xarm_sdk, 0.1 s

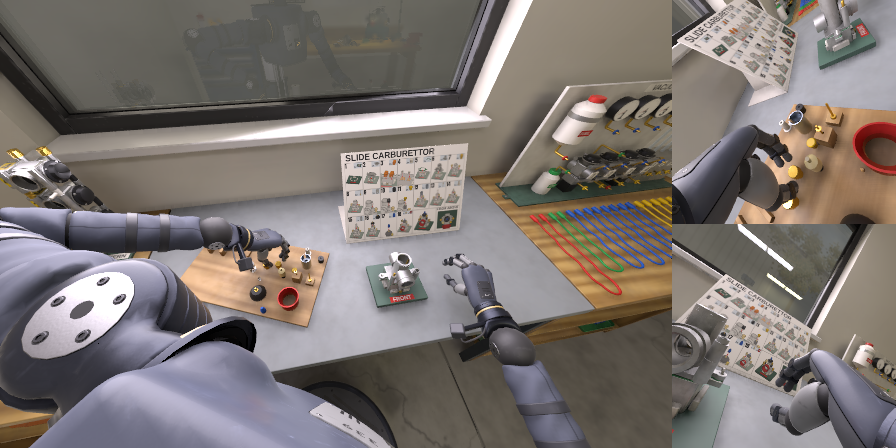R 562 -51 73, 52 49 -70, 64 31 70, 23, tips 15 28 124, 23 65 125, 6 66 125, -10 41 66, -22 39 59. L 336 398 48, 0 0 -100, -95 30 0, 26, tips 15 -26 125, 24 -67 126, 6 -67 126, -10 -40 66, -22 -39 60. Base. Head 32 48. Camera 116 42 631, 56 36 -74, 54 -84 0
right.set_servo_cartesian([561.7, -51.4, 72.8, 135.1, -8.6, 124.5])
right.set_gripper_position(204)
right.move_thumb(14.9, 27.8, 124.1)
right.move_index(23.3, 65.4, 125.2)
right.move_middle(6.0, 66.1, 125.1)
right.move_ring(-9.9, 40.5, 66.1)
right.move_little(-21.6, 38.6, 59.2)
left.set_servo_cartesian([335.6, 397.7, 48.4, 179.8, -0.1, -107.7])
left.set_gripper_position(232)
left.move_thumb(15.0, -26.2, 124.5)
left.move_index(23.5, -67.4, 125.6)
left.move_middle(6.3, -67.3, 125.7)
left.move_ring(-9.9, -40.0, 66.4)
left.move_little(-21.7, -39.2, 59.7)
base.move(0.0, 0.0, 0.0)
head.move(32.4, 48.0)

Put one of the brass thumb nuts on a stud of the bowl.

right.set_servo_cartesian([561.9, -51.4, 72.7, 135.1, -8.6, 124.5])
right.set_gripper_position(202)
right.move_thumb(15.0, 27.5, 124.2)
right.move_index(23.4, 64.7, 124.8)
right.move_middle(6.0, 65.4, 125.0)
right.move_ring(-10.0, 40.8, 66.2)
right.move_little(-21.3, 38.5, 59.1)
left.set_servo_cartesian([334.3, 394.5, 36.5, 179.8, -0.1, -107.7])
left.set_gripper_position(233)
left.move_thumb(15.1, -25.9, 124.6)
left.move_index(23.7, -67.3, 125.9)
left.move_middle(6.2, -67.3, 125.7)
left.move_ring(-10.3, -39.9, 65.8)
left.move_little(-21.2, -38.5, 59.2)
base.move(-0.1, 0.0, 0.0)
